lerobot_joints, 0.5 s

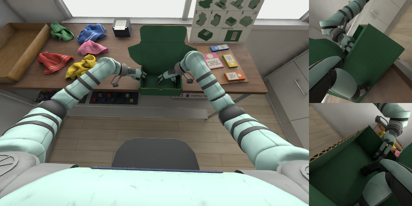R joints 46 21 -24 83 93 -97 -22, 518 -57 773, 1 3 -100, 6 100 3, 81, tips 13 -9 103, 18 89 104, 4 88 106. L joints 45 41 -38 88 108 -58 -49, 537 93 782, 23 -27 -93, -5 95 -29, 6, tips 13 -32 103, 17 -49 103, 4 -51 103. Torso joints 197. Base. Head 2 55. Camera 154 4 1293, 41 1 -91, 3 -100 0
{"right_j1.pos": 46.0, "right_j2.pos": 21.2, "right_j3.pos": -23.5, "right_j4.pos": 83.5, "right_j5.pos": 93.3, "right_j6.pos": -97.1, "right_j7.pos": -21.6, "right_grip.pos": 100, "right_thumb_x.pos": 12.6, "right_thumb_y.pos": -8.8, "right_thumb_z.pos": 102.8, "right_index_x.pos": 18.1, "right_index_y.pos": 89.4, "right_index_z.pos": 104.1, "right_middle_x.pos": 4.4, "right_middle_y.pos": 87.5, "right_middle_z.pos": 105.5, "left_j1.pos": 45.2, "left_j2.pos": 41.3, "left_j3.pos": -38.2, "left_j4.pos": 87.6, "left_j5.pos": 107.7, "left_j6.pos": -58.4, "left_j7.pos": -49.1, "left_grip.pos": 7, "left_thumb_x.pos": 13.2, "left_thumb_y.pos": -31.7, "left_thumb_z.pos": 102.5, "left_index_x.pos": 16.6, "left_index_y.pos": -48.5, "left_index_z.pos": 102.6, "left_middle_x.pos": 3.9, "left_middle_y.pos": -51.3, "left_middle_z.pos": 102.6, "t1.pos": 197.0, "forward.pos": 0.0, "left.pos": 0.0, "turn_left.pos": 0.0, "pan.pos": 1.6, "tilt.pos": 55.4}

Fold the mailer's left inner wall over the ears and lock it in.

{"right_j1.pos": 46.2, "right_j2.pos": 20.7, "right_j3.pos": -24.4, "right_j4.pos": 81.6, "right_j5.pos": 92.4, "right_j6.pos": -97.5, "right_j7.pos": -22.1, "right_grip.pos": 86, "right_thumb_x.pos": 11.9, "right_thumb_y.pos": -6.0, "right_thumb_z.pos": 102.7, "right_index_x.pos": 18.2, "right_index_y.pos": 89.0, "right_index_z.pos": 104.2, "right_middle_x.pos": 5.4, "right_middle_y.pos": 80.4, "right_middle_z.pos": 108.4, "left_j1.pos": 44.1, "left_j2.pos": 42.9, "left_j3.pos": -39.8, "left_j4.pos": 93.8, "left_j5.pos": 94.6, "left_j6.pos": -53.7, "left_j7.pos": -44.4, "left_grip.pos": 1, "left_thumb_x.pos": 16.1, "left_thumb_y.pos": -57.8, "left_thumb_z.pos": 89.3, "left_index_x.pos": 17.1, "left_index_y.pos": -35.5, "left_index_z.pos": 98.4, "left_middle_x.pos": 3.8, "left_middle_y.pos": -44.9, "left_middle_z.pos": 100.5, "t1.pos": 196.3, "forward.pos": -0.1, "left.pos": 0.1, "turn_left.pos": 0.0, "pan.pos": 1.6, "tilt.pos": 55.4}
